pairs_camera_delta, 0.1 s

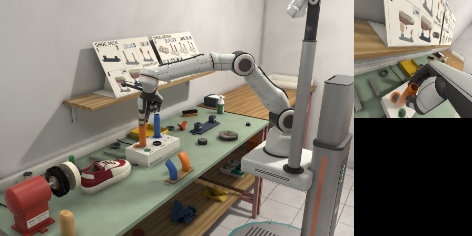R -169 9 1637, -17 91 37, 10 -36 93, 26, tips 22 41 176, 34 91 178, 8 87 178, -15 61 79, -31 59 72. Base. Camera 762, 0 -95 -32

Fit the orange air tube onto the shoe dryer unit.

position x=-16 y=-2 z=+11 rotation rx=+0.0 ry=+0.0 rz=+0.1 grip=-15 thumb thumb_x=+2 thumb_y=+21 thumb_z=-6 index index_x=-3 index_y=-12 index_z=-4 middle middle_x=+0 middle_y=-10 middle_z=-4 ring ring_x=+0 ring_y=+0 ring_z=+0 little little_x=+1 little_y=+0 little_z=+0
